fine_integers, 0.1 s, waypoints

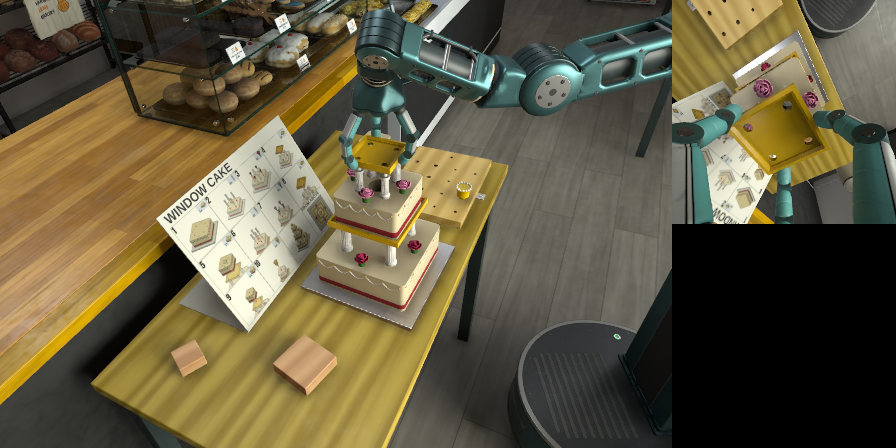R 664 7 294, 0 0 -100, -6 100 0, 93, tips 0 -63 153, 40 23 152, -48 28 153. Base. Camera 675 774 782, 8 -76 -65, -100 -4 -7
66379,714,29429,-870,31396,-56,9311,0,-6265,15259,4035,2330,15238,-4791,2766,15261,0,0,0

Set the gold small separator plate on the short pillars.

66371,625,28380,-906,31399,-54,7825,0,-4674,15260,2639,1548,14971,-2891,1366,14961,6,0,3
